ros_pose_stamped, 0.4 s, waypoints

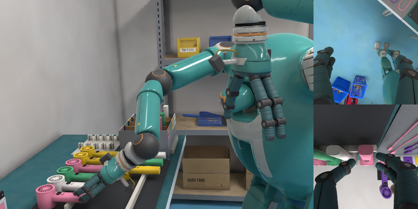R 645 -23 57, 70 -42 -58, 49 87 -4, 41, tips 0 -30 146, 12 28 147, -12 28 147. L 359 357 316, 0 0 -100, 0 -100 0, 126, tips 0 75 145, 12 -74 147, -12 -74 147. Base. Camera 720 868 497, -32 -92 -23, -94 34 -5
right_pose: {position: {x: 0.6451, y: -0.0230, z: 0.0573}, orientation: {x: 0.219, y: 0.861, z: -0.135, w: 0.439}}
right_gripper: {position: 0.0413}
right_thumb: {thumb_x: 0.0000, thumb_y: -0.0299, thumb_z: 0.1458}
right_index: {index_x: 0.0115, index_y: 0.0285, index_z: 0.1470}
right_middle: {middle_x: -0.0115, middle_y: 0.0285, middle_z: 0.1469}
left_pose: {position: {x: 0.3594, y: 0.3574, z: 0.3161}, orientation: {x: 1.000, y: 0.000, z: 0.000, w: 0.001}}
left_gripper: {position: 0.1261}
left_thumb: {thumb_x: 0.0000, thumb_y: 0.0751, thumb_z: 0.1455}
left_index: {index_x: 0.0115, index_y: -0.0740, index_z: 0.1466}
left_middle: {middle_x: -0.0115, middle_y: -0.0740, middle_z: 0.1466}
base: {forward: 0.0000, left: 0.0000, turn_left: 0.000}

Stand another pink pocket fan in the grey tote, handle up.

right_pose: {position: {x: 0.6499, y: -0.0257, z: 0.0369}, orientation: {x: 0.218, y: 0.862, z: -0.133, w: 0.438}}
right_gripper: {position: 0.0420}
right_thumb: {thumb_x: 0.0000, thumb_y: -0.0303, thumb_z: 0.1458}
right_index: {index_x: 0.0115, index_y: 0.0289, index_z: 0.1470}
right_middle: {middle_x: -0.0115, middle_y: 0.0289, middle_z: 0.1469}
left_pose: {position: {x: 0.3591, y: 0.3573, z: 0.3162}, orientation: {x: 1.000, y: 0.000, z: 0.000, w: 0.001}}
base: {forward: 0.0006, left: 0.0003, turn_left: 0.000}
